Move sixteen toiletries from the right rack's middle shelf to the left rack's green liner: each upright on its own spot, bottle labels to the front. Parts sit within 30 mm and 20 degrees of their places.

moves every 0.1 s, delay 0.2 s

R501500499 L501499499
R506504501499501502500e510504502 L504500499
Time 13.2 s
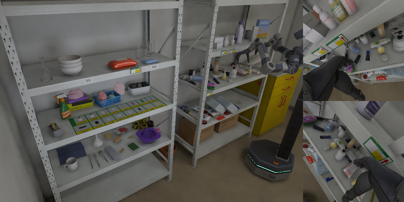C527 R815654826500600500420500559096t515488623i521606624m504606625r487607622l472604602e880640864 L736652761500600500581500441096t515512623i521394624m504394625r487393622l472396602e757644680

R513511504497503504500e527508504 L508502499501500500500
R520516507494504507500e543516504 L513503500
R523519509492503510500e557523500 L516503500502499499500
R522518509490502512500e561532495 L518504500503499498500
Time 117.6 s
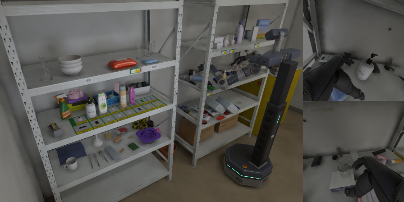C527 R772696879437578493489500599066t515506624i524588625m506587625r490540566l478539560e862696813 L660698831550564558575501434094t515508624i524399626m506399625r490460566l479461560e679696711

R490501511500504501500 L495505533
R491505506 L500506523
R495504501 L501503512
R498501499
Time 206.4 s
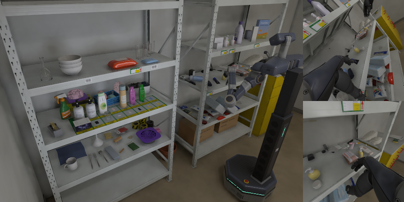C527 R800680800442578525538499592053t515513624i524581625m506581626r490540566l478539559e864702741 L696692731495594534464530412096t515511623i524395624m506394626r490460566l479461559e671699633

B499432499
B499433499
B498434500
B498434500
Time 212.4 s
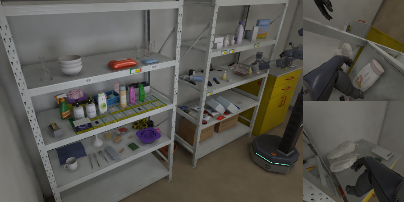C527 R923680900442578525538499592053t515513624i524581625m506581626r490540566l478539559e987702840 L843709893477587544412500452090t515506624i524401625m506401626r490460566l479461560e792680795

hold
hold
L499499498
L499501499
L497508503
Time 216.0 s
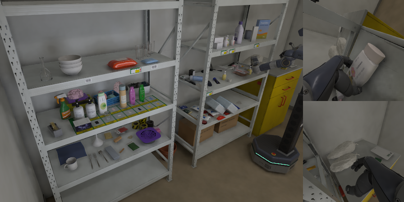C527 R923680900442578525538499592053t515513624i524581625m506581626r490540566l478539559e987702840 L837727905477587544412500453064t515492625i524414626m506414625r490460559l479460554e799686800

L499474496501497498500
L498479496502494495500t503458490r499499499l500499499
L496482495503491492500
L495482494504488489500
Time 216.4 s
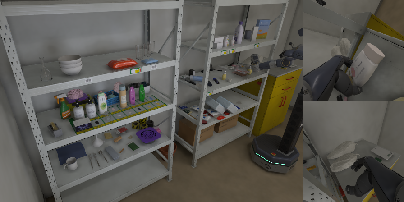C527 R923680900442578525538499592053t515513624i524581625m506581626r490540566l478539559e987702840 L837718904477587544412501452064t515492625i524414625m506414625r490459557l479459552e796682800

L494479493505487488500m500521496r500499499
L493476491505487488500
L491476489505488488500
L489475488505488488500
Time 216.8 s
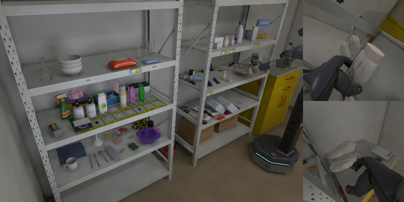C527 R923680900442578525538499592053t515513624i524581625m506581626r490540566l478539559e987702840 L835710903483587546423517438064t516492625i524414625m506414625r490458557l478458551e794684795

L487474486505488488500e493506483
L486474484505488488500
L483475481505488488500
L481476479504488488500
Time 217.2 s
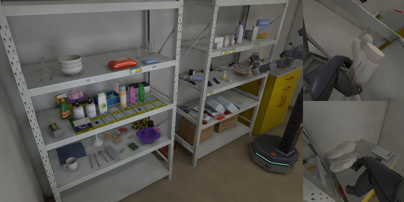C527 R923680900442578525538499592053t515513624i524581625m506581626r490540566l478539559e987702840 L830699898490586549441535427064t516492625i524414625m506414625r490458556l478458551e791688787

L479477477504488488500
L477480474505488487500
L475483472504488487500
L472484470504488487500e503513472
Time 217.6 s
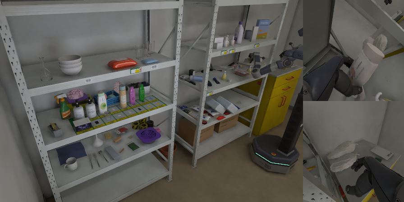C527 R923680900442578525538499592053t515513624i524581625m506581626r490540566l478539559e987702840 L822689890497584554463549421064t516493625i524414625m506414625r490458556l478458551e789694777

L470486468504488488500
L470489466504488488500
L470491466503488487500
L470492466503488487500
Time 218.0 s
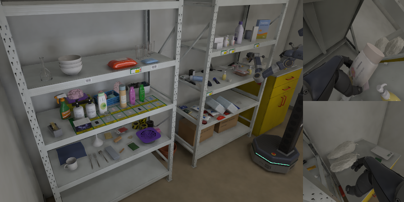C527 R923680900442578525538499592053t515513624i524581625m506581626r490540566l478539559e987702840 L810682878502580560489559420064t516493625i524414625m506414625r490458556l478458551e792701764

L471494466503488488500e514513475
L472495466503488488500e514511477
L473496467502488488500
L475497469502487488500
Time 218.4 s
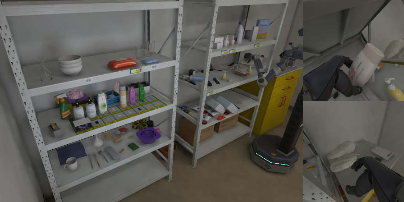C527 R923680900442578525538499592053t515513624i524581625m506581626r490540566l478539559e987702840 L796679863506576565516563424064t515493625i524414625m506414625r490458556l478458551e798709752

L477497470502487488500
L479498472502487488500
L482498474502487488500
L484498476502487488500
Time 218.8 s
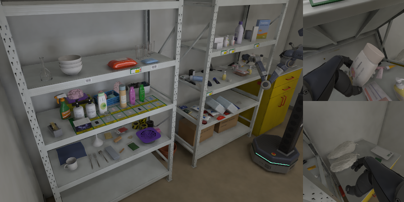C527 R923680900442578525538499592053t515513624i524581625m506581626r490540566l478539559e987702840 L784678850507572569543560432064t515493625i524414625m506414625r490458556l478458551e806714745

L487498478502487489500
L489499479502486489500e509505496
L491499480502486489500
L492499481502486489500
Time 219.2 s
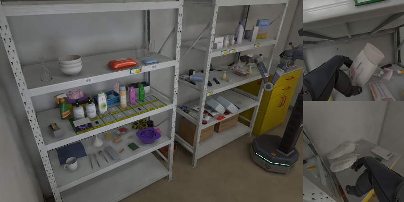C527 R923680900442578525538499592053t515513624i524581625m506581626r490540566l478539559e987702840 L777677839506569572565552445064t515493625i524414625m506414625r490458556l478458551e811717743

L493500482502486489500
L495500483502487489500
L496499483502487489500
L496499483502486489500
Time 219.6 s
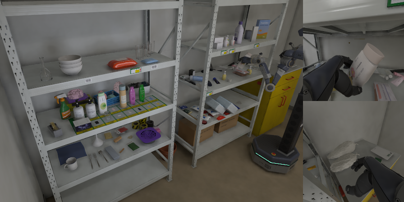C527 R923680900442578525538499592053t515513624i524581625m506581626r490540566l478539559e987702840 L772678831501566575584540463064t515493625i524414625m506414625r490458556l478458551e815719743

L496500482502486489500
L496500482503487489500
L496500481503486489500
L496500480502486489500
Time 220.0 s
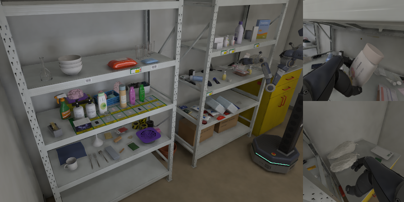C527 R923680900442578525538499592053t515513624i524581625m506581626r490540566l478539559e987702840 L770678825497564577594528481064t514493625i524414625m506414625r490458556l478458551e817720744

L496500478502487489500
L494500475503487489500e495497496
L493501471503486489500e496497494
L491501467503487490500e497498494
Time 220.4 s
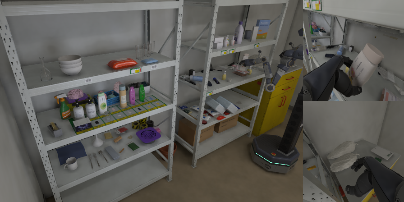C527 R923680900442578525538499592053t515513624i524581625m506581626r490540566l478539559e987702840 L768678816490561578599509505064t514493625i524414625m506414625r490458556l478458551e816720745

L492501468503489491500e498498494
L493500471502492493500e498498493
L495500479501495495500e498499495
L498500490e498500498
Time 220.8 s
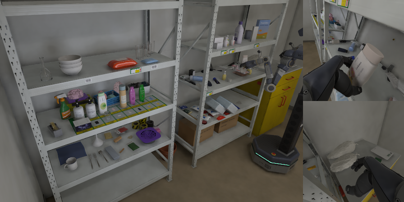C527 R923680900442578525538499592053t515513624i524581625m506581626r490540566l478539559e987702840 L763679803484559579597492525064t514493625i524414625m506414625r490458556l478458551e815719742

L500499498500499500500e499500499
hold
Lt506457490i498521498r500499500
B500501500
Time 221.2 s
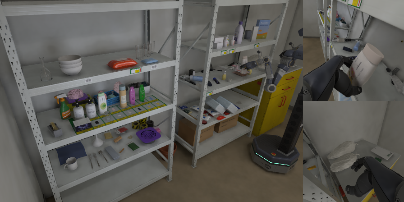C527 R922680900442578525538499592053t515513624i524581625m506581626r490540566l478539559e987702840 L762680797483559579595488529064t514493625i524414625m506414625r490458556l478458551e815719741

B499505500
B498510500
B497516500
B496522500
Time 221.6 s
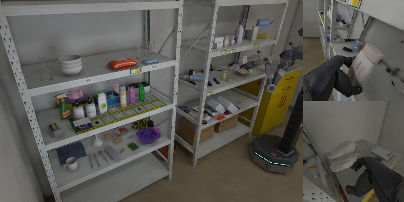C527 R922680899442578525538499592053t515513624i524581625m506581626r490540566l478539559e986702839 L761679797483559579595488530064t516493625i523414625m506414625r490457556l478458551e814719740

B494527500
B493531501
B493536501
B492540500
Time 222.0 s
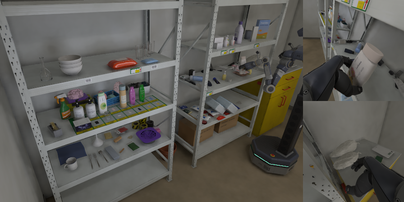C527 R915680893442578525538499592053t515513624i524581625m506581626r490540566l478539559e979702833 L755680791483559579595488530064t516492625i523414625m506414625r490457556l478458551e807719734

Lt503458490i498522497 B491545500
B490549500
B489552500
B489555501
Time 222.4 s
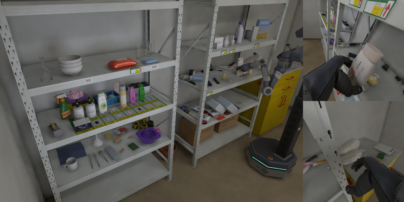C527 R902680881442578525538499592053t515513624i524581625m506581626r490540566l478539559e966702820 L742679778483559579595488530064t516493625i523414625m506414625r490457556l478458551e794719721

B488559501
B487562501
B487564500
B487566500
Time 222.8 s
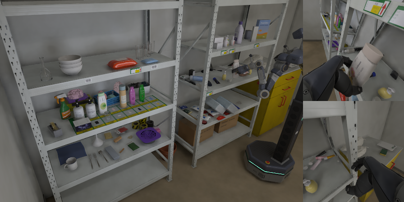C527 R884680863442578525538499593053t515513624i524581625m506581626r490540566l478539559e948702803 L723679760482559579595488530064t515493625i522414625m506414625r490457556l478458551e776719703

B487567501
B486568501
B486569500
Lt502458490 B486569500
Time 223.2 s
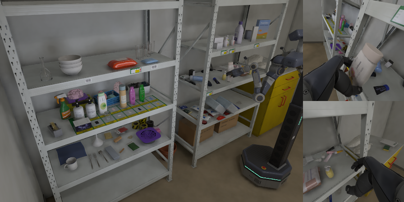C527 R862680842442578525538499593053t515513624i524581625m506581626r490540566l478539559e926702783 L701680739482559579595488530064t515493625i522414625m506414625r490457556l478458551e755719683

B486569501
B486568501
B486567501
B487565501
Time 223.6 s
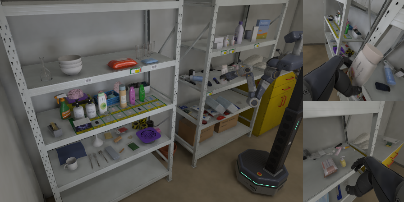C527 R839680820442578525538499593053t515513624i524581625m506581626r490540566l478539559e903702761 L678680717482559579595488530064t514493624i522414625m506414625r490457556l478458551e732719660

B487564500
B487562500
B488559500
B489556501
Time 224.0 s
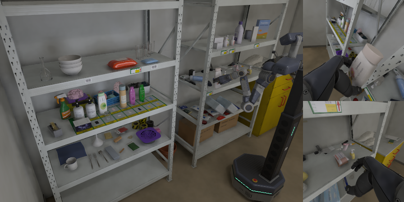C527 R819680802442578524537499593053t515513624i524581625m506581626r490540566l478539559e881702740 L659680698482559579595488530064t513493624i522414625m506414625r490457556l478458551e710719639

B489552501
B490548500
B491545500
B492541500
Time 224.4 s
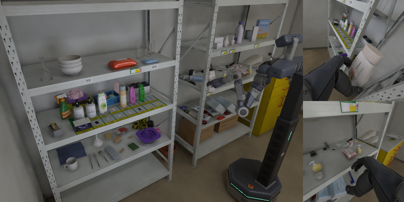C527 R797680781442578524537499593053t515513624i524581625m506581626r490540566l478539559e863702722 L638680677482559579595488530064t513493624i522414625m506414625r490457556l478458551e692719621

Lt505458490 B493536501
B494531501
B495526500
B495521500
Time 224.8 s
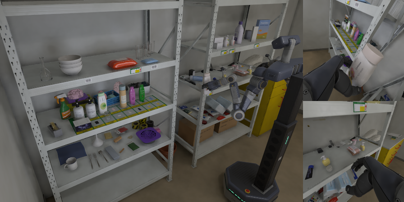C527 R784680768442578524537499593053t515513624i524581625m506581626r490540566l478539559e849702709 L624680664482559579594488530064t513493624i522414625m506414625r490457556l478458551e678719608

B496516500
B498511500
B499505500
B502503500
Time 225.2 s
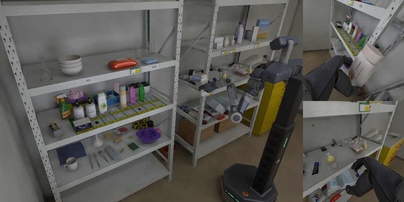C527 R777680761442578524537499593053t515513624i524581625m506581626r490540566l478539559e842702702 L617680657482559579594488531064t514493624i522414625m506414625r490457556l478458551e671719601

B506508500
B512517500
B518525500
B524532500
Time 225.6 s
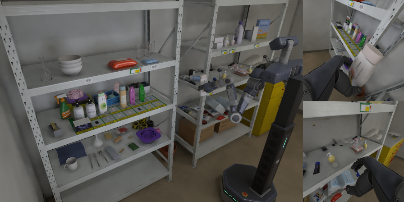C527 R775680761442577524537499593053t515513624i524581625m506581626r490540566l478539559e839702702 L616679657482559579595489531064t514493624i522414625m506414625r490457556l478458551e668719600

B529538500
B533543499
B536547499
Lt506457490 B538551500
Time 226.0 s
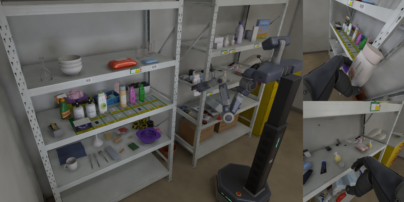C527 R758680761442578524537499593053t515513624i524581625m506581626r490540566l478539559e822702703 L598680657482559579594488531064t514493624i522414625m506414625r490457556l478458551e652719601

B539552500
B540552500
B539552500
B538550500
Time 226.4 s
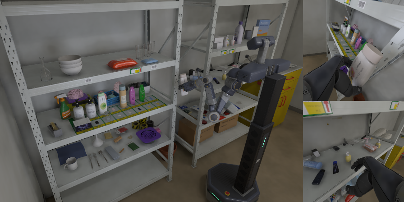C527 R730680764442578524537499593053t515513624i524581625m506581626r490540566l478539559e794702705 L570679660482559579595488530064t515493624i522414625m506414625r490457556l478458551e624719604

B535547499
B532542499
B527537500
B522530500
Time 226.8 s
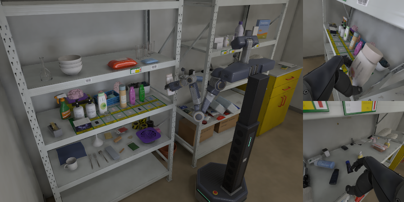C527 R701680766442578524537499593053t515513624i524581625m506581626r490540566l478539559e766702707 L541680662482559579595488530064t515493624i522414625m506414625r490457556l478458551e596719606

B517523500
Lt503457490i499522498 B512515500
B506507500
hold
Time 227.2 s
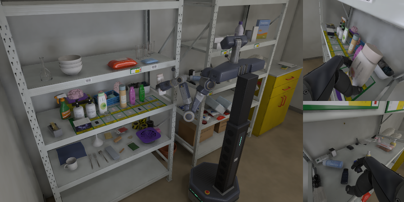C527 R684680767442578524537499593053t515513624i524581625m506581626r490540566l478539559e749702707 L524680664482559579595488530064t515493624i522414625m506414625r490457556l478458551e578719607

hold
hold
hold
hold
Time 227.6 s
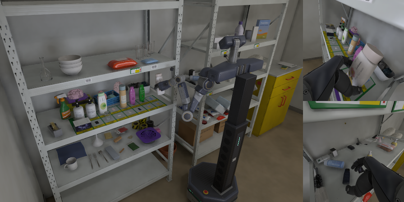C527 R683680767442578524538499593053t515513624i524581625m506581626r490540566l478539559e747702708 L523679664482559579595488530064t514493624i523414625m506414625r490457556l478458551e576719607

hold
hold
hold
hold
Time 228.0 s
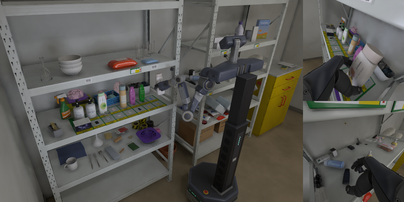C527 R682680767442578524537499593053t515513624i524581625m506581626r490540566l478539559e747702708 L522680664482559579595488530064t514492624i523414625m506414625r490457556l478458551e576719608

R507507504500502500500t500499500i500502500m500501500
R512516510500506500500t500497500i500503500m500503500
R516521514501510500500
R517523515502513499500
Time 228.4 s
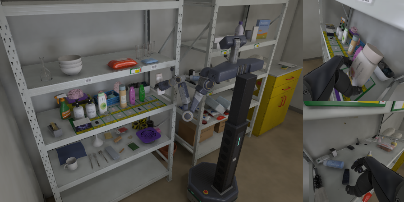C527 R683681768442578525539499592053t515513624i524581625m506581626r490540566l478539559e746703707 L523680664482559579595488530064t514493624i523414625m506414625r490457556l478458551e576719607

R516521514504516499500
R513517511505517499500e487514486
R511514510505518498500
R511513511506518498500
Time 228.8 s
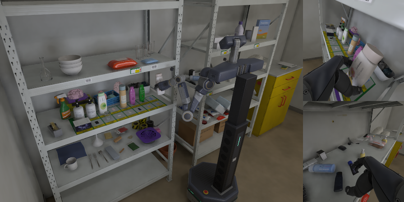C527 R690691776449577538555496583059t515510624i524584625m506584625r490540566l478539559e741712698 L522680664482559579595488530064t514493624i523414625m506414625r490457556l478458551e576719607

R511512513506517499500
R512511516506517499500
R513511521506517499500
R514511525506517500500e494500511
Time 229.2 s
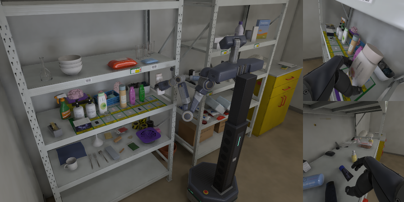C527 R696697782463574556575489565059t515510624i524584625m506584625r490540566l478539559e734717695 L522680664482559579595488530064t514493624i523414625m506414625r490457556l478458551e576719607

R515510529505517501500
R516509532504517502500
R517508533502518503500
R517507532501518503500e497486533
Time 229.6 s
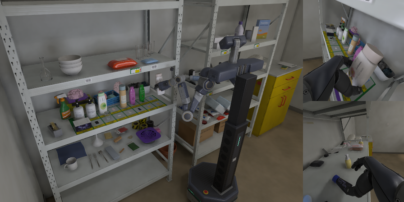C527 R702702793480569569589484542059t515510624i524584625m506584625r490540566l478539559e731718699 L522680664482559579595488530064t514493624i523414625m506414625r490457556l478458551e576719607

R516505528499517504500e496484534
R516503524498517505500e493484533
R514500520497517505500e491483532
R513498516496517505500
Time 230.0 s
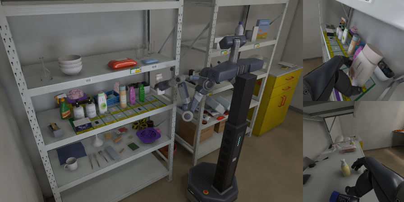C527 R710706808496568573598488517059t515510624i524584625m506584625r490540566l478539559e729712713 L522680664482559579595488530064t514492624i523414625m506414625r490457556l478458551e576719607

R511498512496516505500
R510497509496516504500
R509497507496517504500
R507497506496517503500
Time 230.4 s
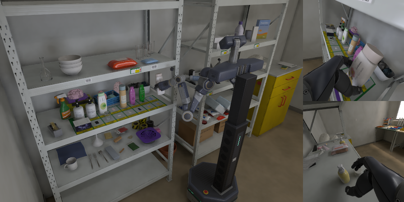C527 R716706816509572569600496491059t515510624i524584625m506584625r490540566l478539559e724705726 L522680664482559579595488530064t514493624i523414625m506414625r490457556l478458551e576719607

R505498504498515502500
R504499504499513501500
R504503507499508500500
R503505510500504500500
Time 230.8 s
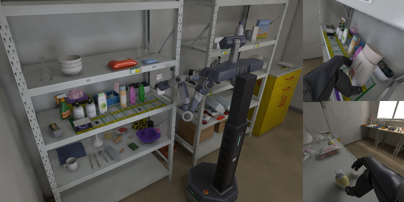C527 R719705819522576561594500467059t515510624i524584625m506584625r490540566l478539559e718698735 L522680664482559579595488530064t514493624i523414625m506414625r490457556l478458551e576719607

R502504507
hold
hold
hold
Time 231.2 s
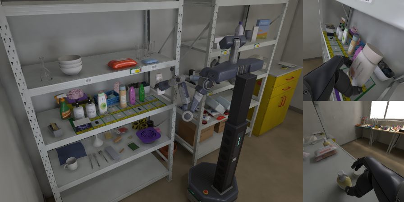C527 R720707822527577558591500459059t515510624i524584625m506584625r490540566l478539559e714694739 L522680664482559579595488530064t514493624i523414625m506414625r490457556l478458551e576719607

R501507504500503500500
R502516511500505500500
R503519514500504500500e491491507
R506518513
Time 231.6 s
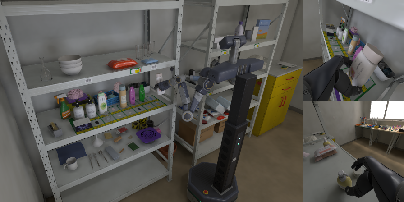C527 R721709823528577558590500457059t515510624i524584625m506584625r490540566l478539559e713694739 L522680664482559579595488530064t514493624i523414625m506414625r490457556l478458551e576719607

R507515511
R506512508
R505509505
R503506504
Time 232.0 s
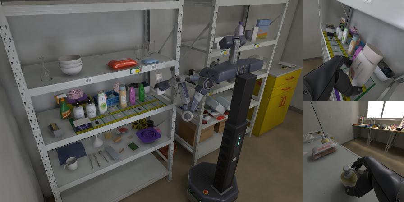C527 R722717830530577557589500454059t515510624i524584625m506584625r490540566l478539559e710691742 L522680664482559579595488530064t514493624i523414625m506414625r490457556l478458551e576719607

R502503502
hold
hold
Rt500505500i500496500m500496500
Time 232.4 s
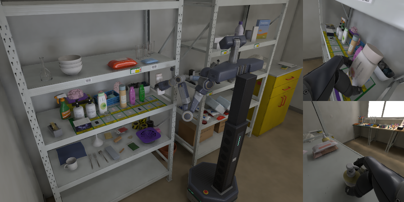C527 R724720832530577557589500454059t515510624i524584625m506584625r490540566l478539559e709690742 L522680664482559579595488530064t514493624i523414625m506414625r490457556l478458551e576719607

Rt500506500i500495500m500495500
Ri500495500m500495500
Rt500504500i500495500m500495500
Rt500504500i500495500m500495500
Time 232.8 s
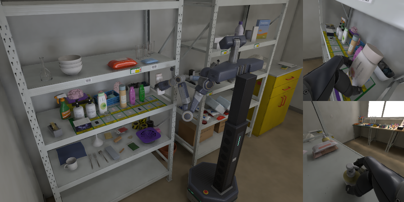C527 R724720832530577557589500454050t515514624i524580625m506580626r490540566l478539559e709690742 L522680664482559579595488530064t514493624i523414625m506414625r490457556l478458551e576719607

Rt500504500i500495500m500495500
Rt500504500i500495500m500495500
Rt500504500i500495500m500494500
Ri500498499m500498499
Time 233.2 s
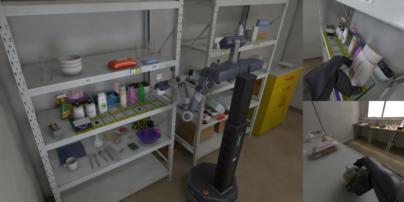C527 R724720832530577557589500454040t515518624i524574626m506574626r490540566l478539559e709690742 L522680664482559579595488530064t514493624i523414625m506414625r490457556l478458551e576719607

Rt501514498i499494499m500494498r500500498l501501498
Rt502524494i499490497m500490496r500500497
Rt502526493i499488497m500488496l501500497
Rt502527493i499486497m499486496r500500497l500500498
Rt502526493r500500497l500500498
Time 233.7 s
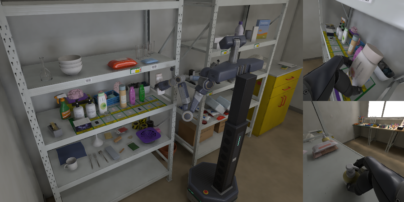C527 R724720832530577557589500454038t515520624i524572625m506573625r490540564l479540558e709690742 L522680664482559579595488530064t514493624i523414625m506414625r490457556l478458551e576719607

Rl500500498
Rr500500497l501501498
hold
R501498499r500501497l500501498
R501492498
